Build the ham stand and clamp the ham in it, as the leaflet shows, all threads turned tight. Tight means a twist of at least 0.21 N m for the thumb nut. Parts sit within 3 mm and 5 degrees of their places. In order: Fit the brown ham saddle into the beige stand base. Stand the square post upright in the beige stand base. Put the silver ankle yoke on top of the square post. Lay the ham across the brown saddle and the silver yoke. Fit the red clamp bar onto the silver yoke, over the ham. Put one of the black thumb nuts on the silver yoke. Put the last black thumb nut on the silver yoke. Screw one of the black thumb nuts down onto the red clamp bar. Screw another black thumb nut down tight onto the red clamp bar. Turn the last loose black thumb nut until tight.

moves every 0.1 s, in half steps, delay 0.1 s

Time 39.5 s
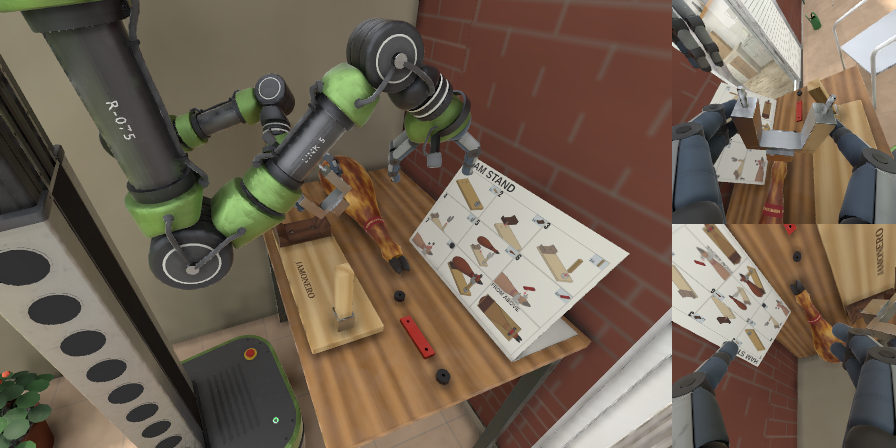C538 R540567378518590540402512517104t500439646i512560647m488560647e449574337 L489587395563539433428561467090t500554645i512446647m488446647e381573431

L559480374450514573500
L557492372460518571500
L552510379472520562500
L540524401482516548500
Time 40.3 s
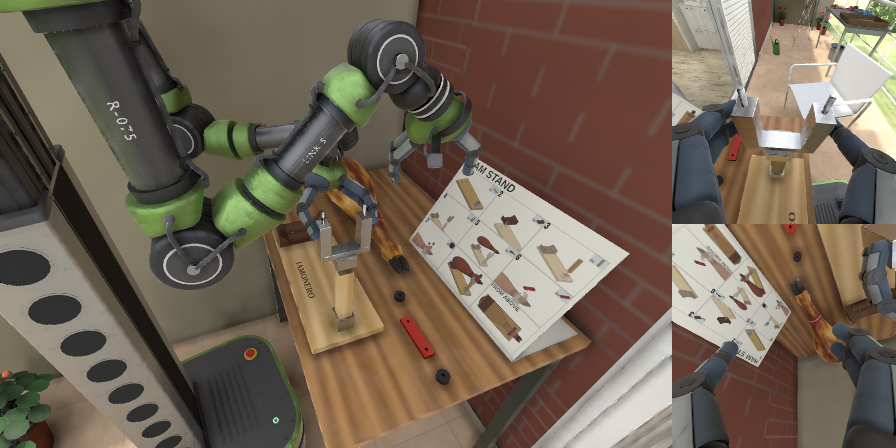C538 R540568378518590540402512516104t500439646i512560647m488560647e449574337 L501589365531543415406500466090t500553645i512446647m488446647e415570429

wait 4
L498500500
hold
hold
L498504500498500500500
L498508498498498500500
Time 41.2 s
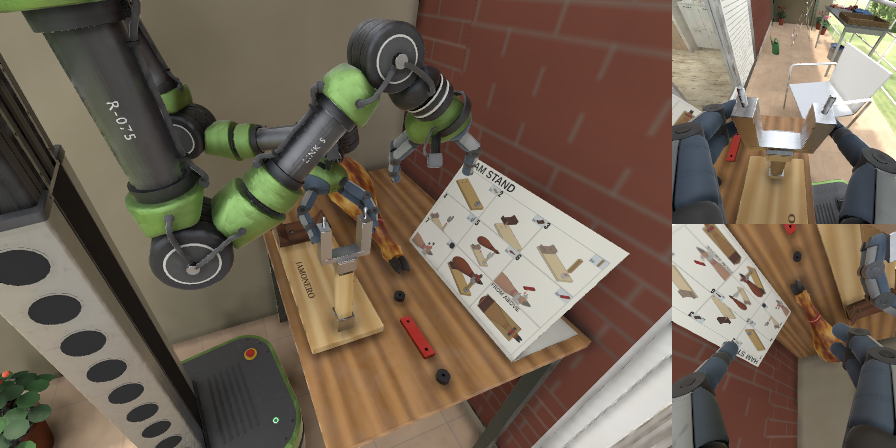C538 R540568378518590540402512516104t500439646i512560647m488560647e449574337 L502590364531543415406500466090t500553645i512446647m488446647e415570428

L498514498
L498520498
L498526500
L498530500
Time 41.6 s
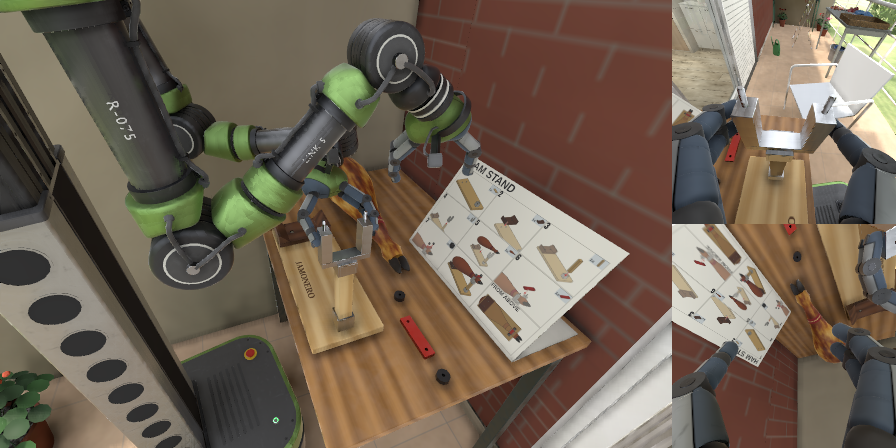C538 R540567378518590540402512516104t500439646i512560647m488560647e449574337 L502592364531542415406500465090t500553645i512446647m488446647e415570428

L498532500
L498532500t500484500i500513500m500512500
L498528500t500495500i500504500m500504500
L498520500t500501500i500499500m500499500
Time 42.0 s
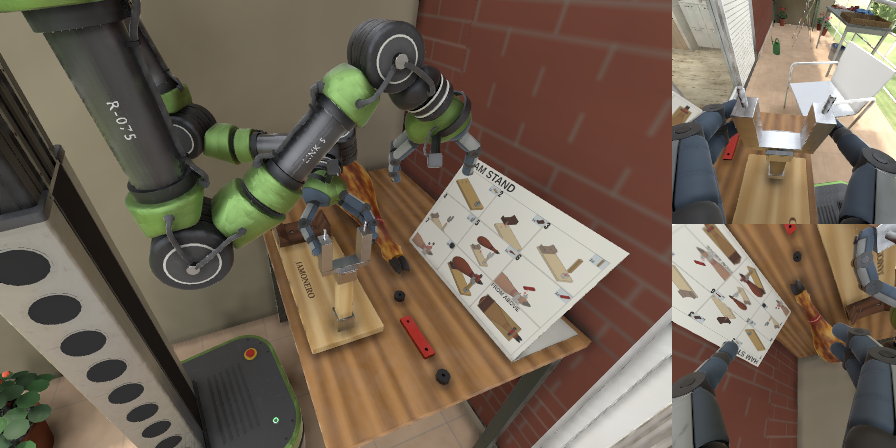C538 R540568378518590540402512516104t500439646i512560647m488560647e449574337 L502597364531542415406500465091t500553645i512446646m488446647e415570428

hold
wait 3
Li500501500m500501500
Lt500509500i500492500m500491500
L498502500500498500500t500514500i500487500m500487500
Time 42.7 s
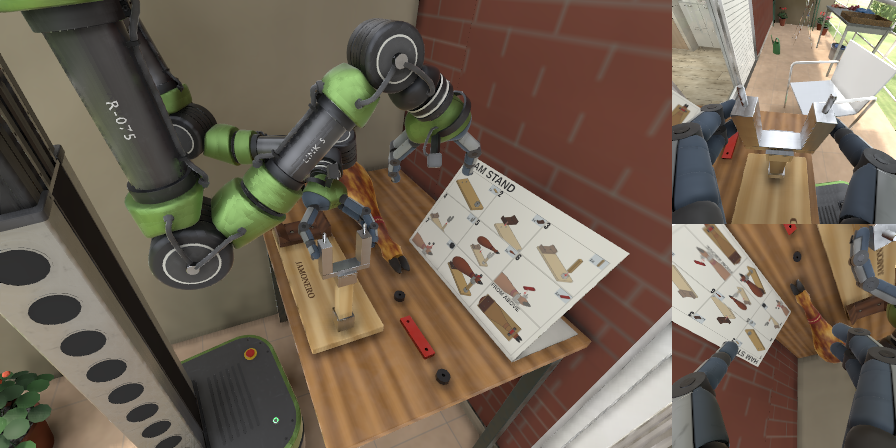C538 R540568378518590540402512516104t500439646i512560647m488560647e449574337 L502598364531542415406500465094t500556645i512444646m488444647e415570428

Lt500511500i500490500m500490500
Lt500504500i500497500m500498500
L497498504t500499500
L494490509i500502500
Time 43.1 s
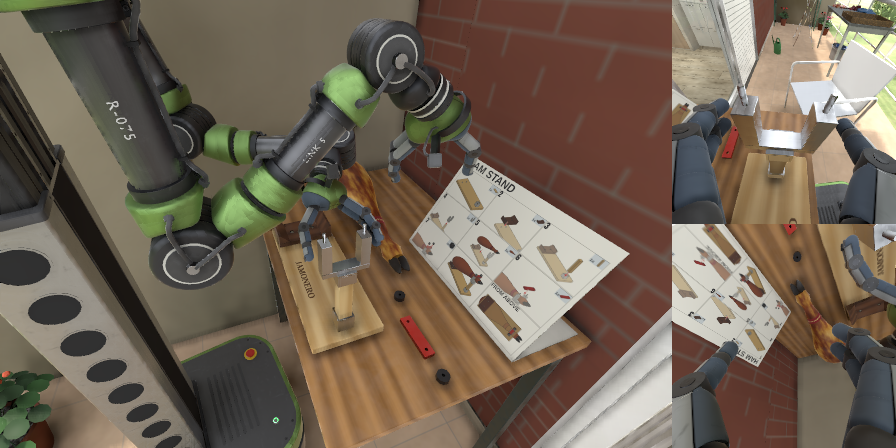C538 R540568378518590540402512516104t500439646i512560647m488560647e449574337 L502599364532542415406500465118t500568645i512433647m488433647e415570428

L490476523
L484456536499496504500
L479434551500486514500t500508500i500491500m500492500
L478410563500472526500t500509500
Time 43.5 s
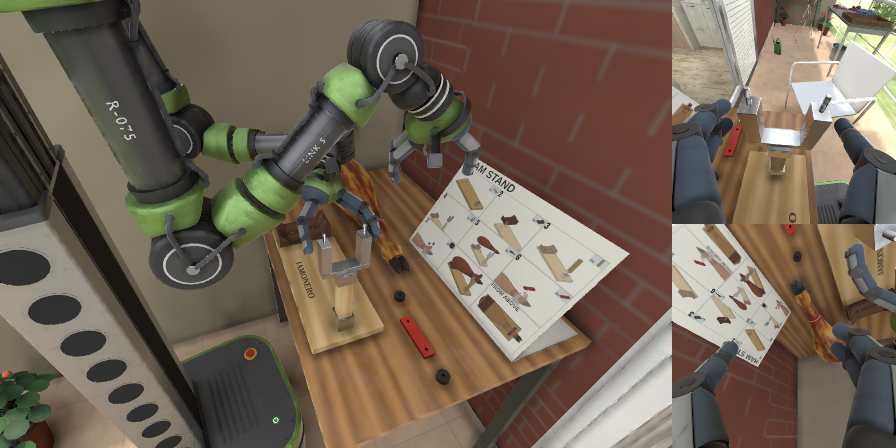C538 R540568378518590540402512516104t500439646i512560647m488560647e449574337 L501595366532542415407499464114t500566645i512435647m488434647e413571429

L482392574499454542500
L485382583497438556500m500498500
L489378593493424566500
L491380604491416569500
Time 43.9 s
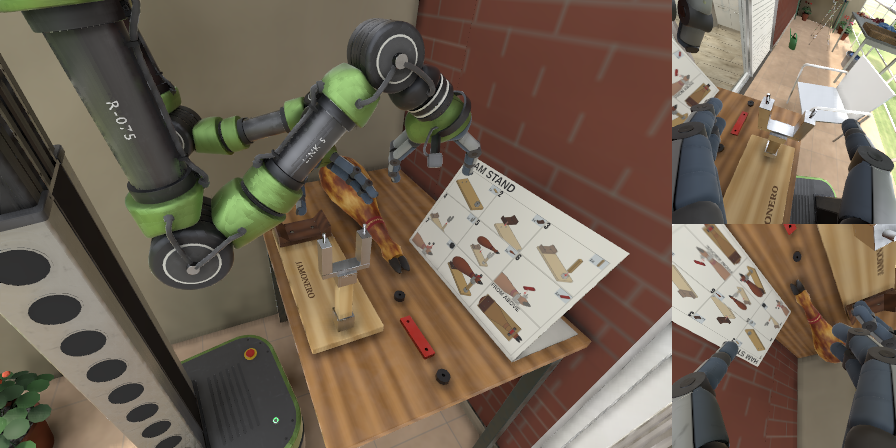C538 R540567378518590540402512516104t500439646i512560647m488560647e449574337 L499580378541550423418483445126t500575645i512426647m488426647e406572431

L495388617487412569500
L500398628485410568500
R497506508 L504414640479410566500
R494512521498498502500 L508432651476410563500
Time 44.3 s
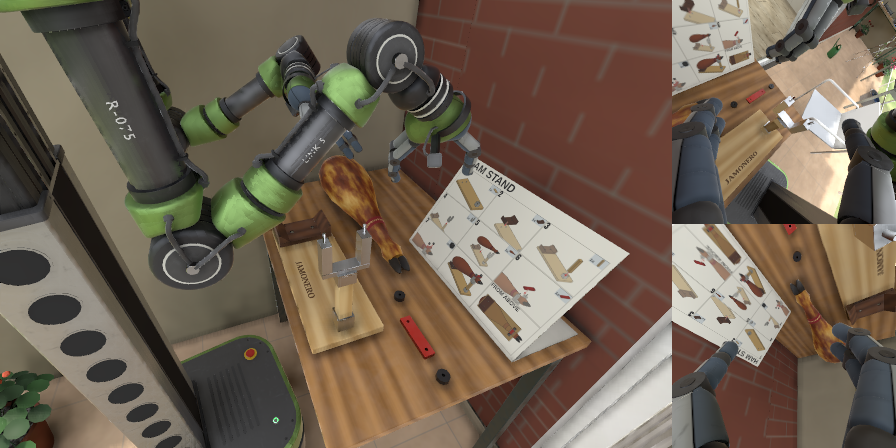C538 R540567378518590540402512516104t500439646i512560647m488560647e449574337 L499562396551564443463456418126t500575645i512426647m488426647e401573433

R490530547496492501500 L512456660470410558500
R484550576493486503500 L517482667467414555500
R479572604489482504500 L521512670461418552500
R474588621489478504500 L525540668457422550500
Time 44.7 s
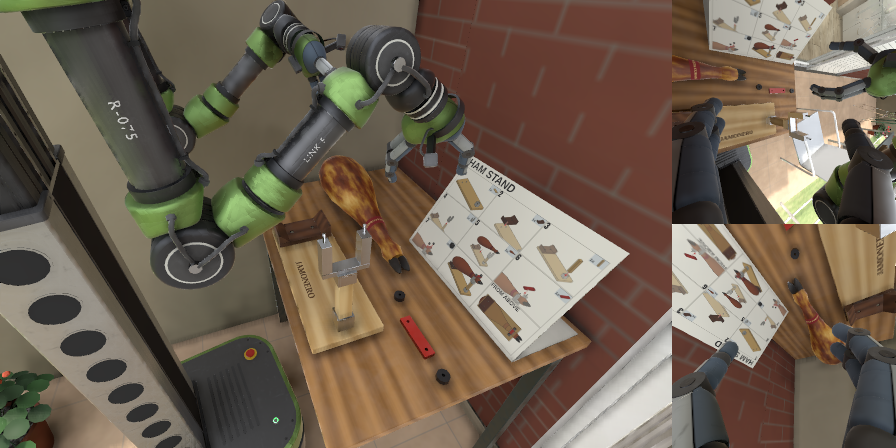C538 R539571384516591539402511513104t500439646i512560647m488560647e449574337 L501553421551575458520442421126t500575645i512426647m488426647e403573436

R475596632487476504500 L527568660456426548500
R472602633487476504500 L528590650454430545500
R472606633487476504500 L528610638452436545500
R473608631489476504500 L530628626454440543500
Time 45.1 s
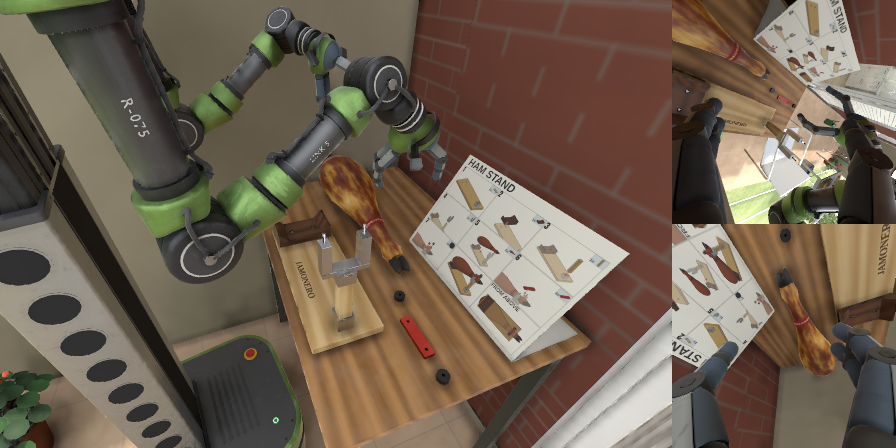C538 R535585403509594534400509500104t500439646i512560647m488560647e450573340 L506561446547578460563438453126t500575645i512426647m488426647e404572440

R473610631489474506500 L528642612457444542500
R473610631489474506500 L529654598461448540500
R475612630489476506500 L527662583465450541500
R475612628489476504500 L525668571471452540500
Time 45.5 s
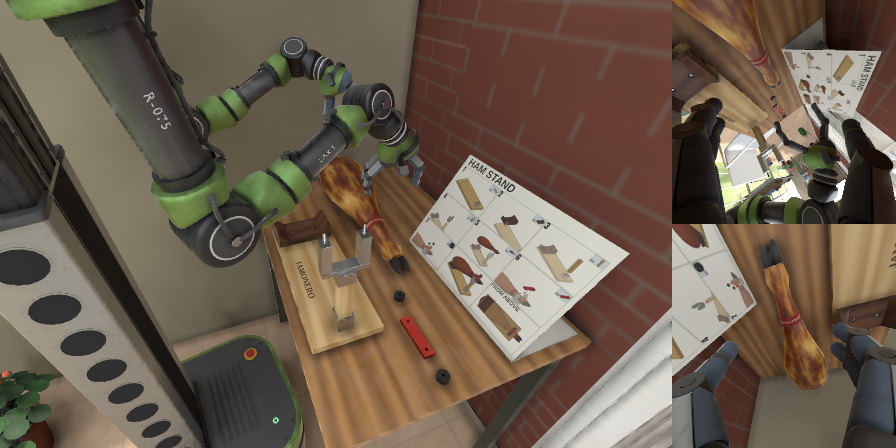C538 R532603424501596528401505486104t500439646i512560647m488560647e455572347 L511581465542578454586449491126t500575645i512426647m488426647e406572443

R476612622489476504500 L524672554475454539500
R475612614489476504500 L520670540480456535500
R479600594491480505500 L516650527485462530500
R485580570493484503500 L510620514490470525500
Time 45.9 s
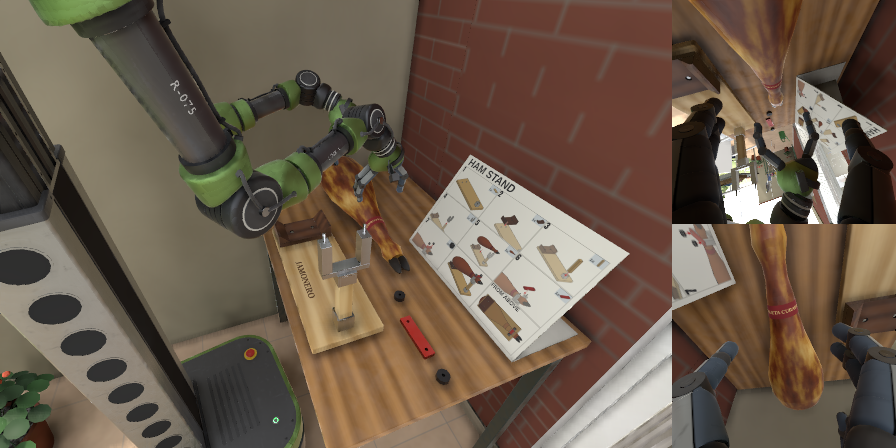C538 R528620444495598521404501473104t500439646i512560647m488560647e462569359 L516606476538579452593469521126t500575645i512426647m488426647e409570446

R491554543496490501500 L505580505495480517500
L502544500
hold
hold
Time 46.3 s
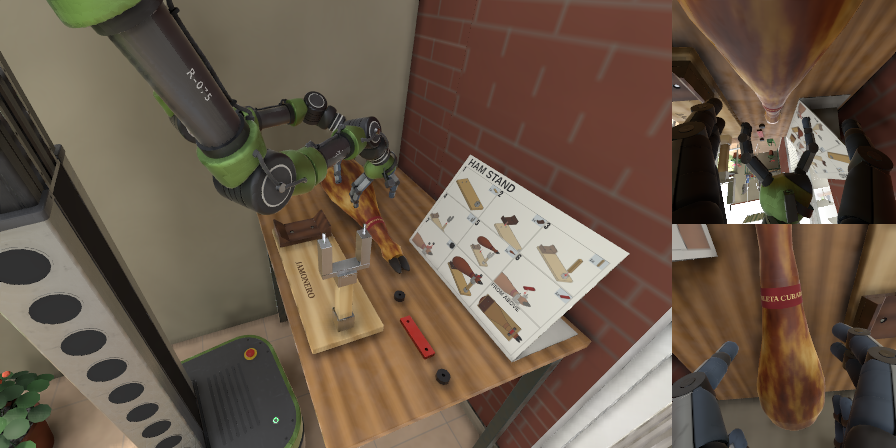C538 R526631453492598517406498466104t500439646i512560647m488560647e466565367 L517622478535581453592481535126t500575645i512426647m488426647e412570448

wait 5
R500500498
hold
hold
Lt500501499i500498499m500499499
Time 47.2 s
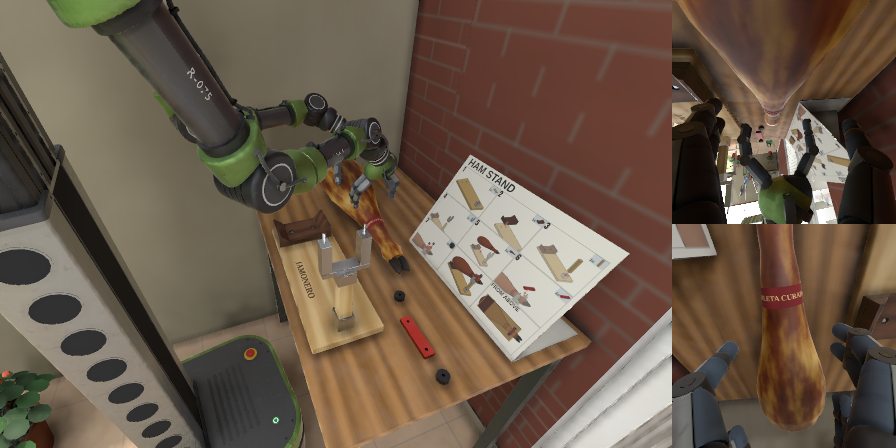C538 R526631453492598517406498466104t500439646i512560647m488560647e466565367 L517623478535581453592481535126t500575645i512426647m488426647e412570447

Lt500509496i500491496m500491496
Lt500519489i500481489m500481489
Lt500523485i500476485m500476485
Lt500519486i500480486m500480486
hold
